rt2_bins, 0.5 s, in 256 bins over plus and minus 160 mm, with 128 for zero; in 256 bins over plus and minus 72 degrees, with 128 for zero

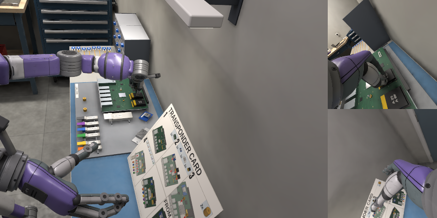R 419 -357 414, 86 43 -26, 35 -89 -30, 96, tips 15 -12 123, 21 106 124, 4 106 125, -13 107 122. L 640 395 56, 1 1 -100, 0 -100 -1, 4, tips 15 -32 124, 16 -58 125, 6 -43 74, -10 -40 66. Base. Camera 397 -669 815, 28 74 -61, 96 -26 11

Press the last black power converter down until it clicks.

0 128 128 128 128 128 128 0 128 128 128 128 128 128 128 128 128 128 128 128 128 128 116 128 128 128 255 129 117 124 129 139 124 128 128 123 128 128 124 128 128 128
